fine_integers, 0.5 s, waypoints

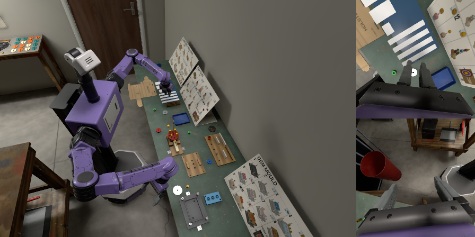R 433 -407 205, -40 -40 -83, -70 72 0, 94. L 410 383 155, 8 23 -97, 96 -28 1, 22. Base. Camera 567 -677 1171, -4 63 -78, 99 11 4
43293,-40719,20504,9669,-23830,3033,9394,40961,38332,15529,-23915,-17868,-3040,2227,0,0,0

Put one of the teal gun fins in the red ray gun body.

43308,-40723,20504,9670,-23829,3047,9394,41032,58565,14691,-27264,-14776,-1149,2227,-14,0,-2
